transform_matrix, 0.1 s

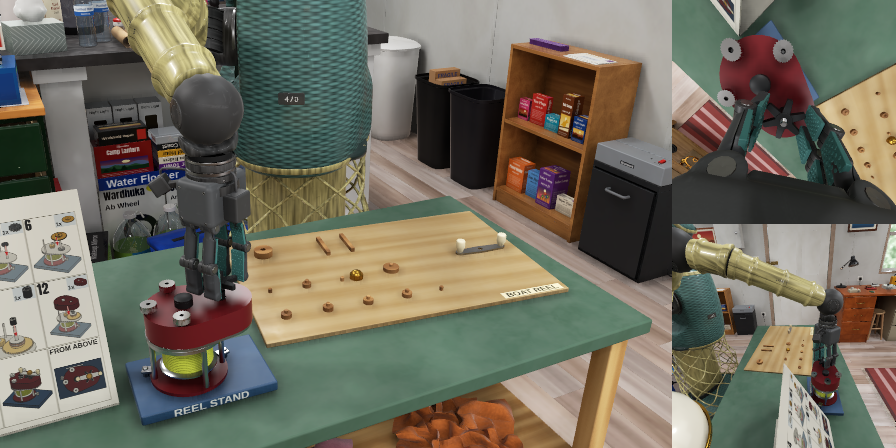R 929 -81 169, 0 0 -100, -87 50 0, 48. Camera 1755 49 631, -91 3 -42, 3 100 2
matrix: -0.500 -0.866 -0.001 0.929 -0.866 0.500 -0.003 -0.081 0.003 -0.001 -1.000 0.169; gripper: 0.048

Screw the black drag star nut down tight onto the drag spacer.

matrix: -0.500 -0.866 -0.001 0.928 -0.866 0.500 -0.002 -0.080 0.003 0.000 -1.000 0.169; gripper: 0.059
